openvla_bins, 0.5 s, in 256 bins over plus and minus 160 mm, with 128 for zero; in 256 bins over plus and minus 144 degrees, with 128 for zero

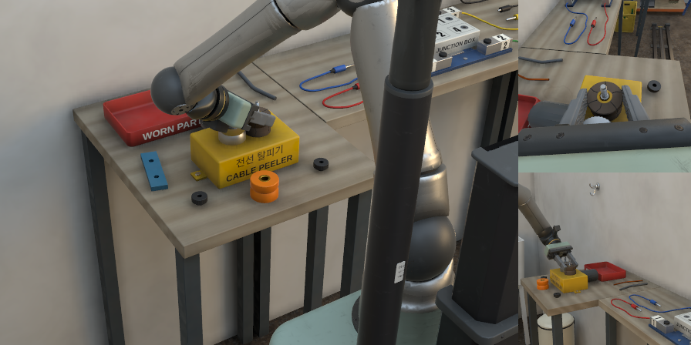R -4 -106 1558, 58 11 80, 71 42 -57, 48. Camera 911, 1 -82 -58

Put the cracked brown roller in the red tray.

128 118 121 128 128 128 88
